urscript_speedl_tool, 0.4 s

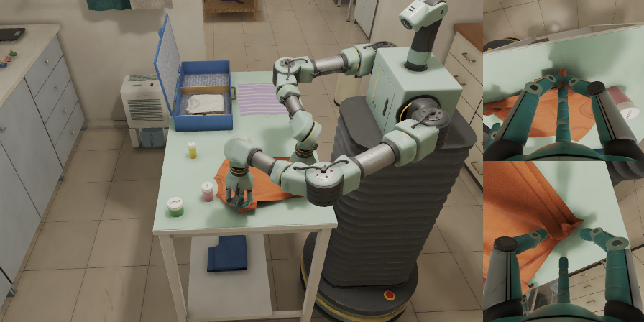R 200 961 962, 0 100 0, 47 0 -89, 59, tips 0 -38 147, 33 19 147, -33 19 147. L -9 962 879, 1 100 0, -92 1 -40, 2, tips 0 9 148, 8 -4 148, -7 -6 149. Base. Camera 1855, 0 66 75, 100 1 0

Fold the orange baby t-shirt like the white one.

speedl(in_tool([0.000, 0.000, 0.000, 0.00, 0.00, 0.00]), a=5) # right
rq_move(148) # right
set_thumb([0.000, 0.000, 0.000]) # right
set_index([0.000, 0.000, 0.000]) # right
set_middle([0.000, 0.000, 0.000]) # right
speedl(in_tool([0.000, 0.000, -0.014, 0.00, 0.00, 0.00]), a=5) # left
rq_move(169) # left
set_thumb([0.000, 0.000, 0.000]) # left
set_index([0.000, 0.000, 0.000]) # left
set_middle([0.000, 0.000, 0.000]) # left
set_base([0.000, 0.000, 0.000])
